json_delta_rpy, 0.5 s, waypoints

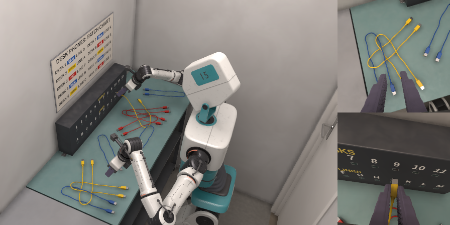R 612 -232 157, 58 -5 -81, -7 -100 1, 13. L 399 348 206, 40 -8 -91, -21 -98 -1, 28. Camera -20 1265 1472, 16 -73 -66, -94 -31 12

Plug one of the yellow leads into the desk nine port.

{"right": {"position": {"x": 14.2, "y": -0.2, "z": -1.0}, "rotation": {"roll": 0.1, "pitch": -0.3, "yaw": 0.6}, "grip": 0.00}, "left": {"position": {"x": -0.1, "y": 0.0, "z": 0.1}}}
